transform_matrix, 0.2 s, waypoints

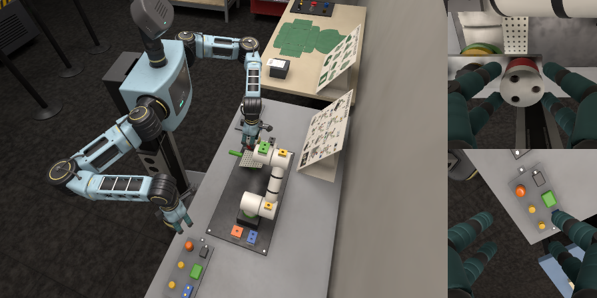R 220 -460 1075, 0 0 -100, 76 -64 0, 58, tips 18 -37 131, 19 37 131, -19 37 131, -19 -37 131. L 403 -8 986, 0 0 -100, -18 -98 0, 41, tips 19 28 131, 19 -29 131, -19 -29 131, -19 29 131. Base. Camera 486 -736 1896, -17 58 -80, 98 21 -6
right matrix: 0.644 0.765 0.003 0.220 0.765 -0.644 0.005 -0.460 0.006 0.000 -1.000 1.075; gripper: 0.058; thumb: 0.018 -0.037 0.131; index: 0.019 0.037 0.131; middle: -0.019 0.037 0.131; ring: -0.019 -0.037 0.131
left matrix: 0.984 -0.180 -0.003 0.403 -0.180 -0.984 -0.003 -0.008 -0.002 0.004 -1.000 0.986; gripper: 0.041; thumb: 0.019 0.028 0.131; index: 0.019 -0.029 0.131; middle: -0.019 -0.029 0.131; ring: -0.019 0.029 0.131
base: 0.000 0.000 0.000

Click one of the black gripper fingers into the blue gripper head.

right matrix: 0.645 0.764 -0.001 0.220 0.764 -0.645 0.002 -0.460 0.001 -0.002 -1.000 1.075; thumb: 0.018 -0.038 0.131; middle: -0.019 0.038 0.131; ring: -0.019 -0.038 0.131
left matrix: 0.984 -0.179 0.006 0.399 -0.179 -0.984 -0.001 -0.001 0.006 0.000 -1.000 1.013; gripper: 0.020; thumb: 0.019 0.016 0.128; index: 0.019 -0.010 0.126; middle: -0.019 -0.011 0.127; ring: -0.019 0.010 0.126
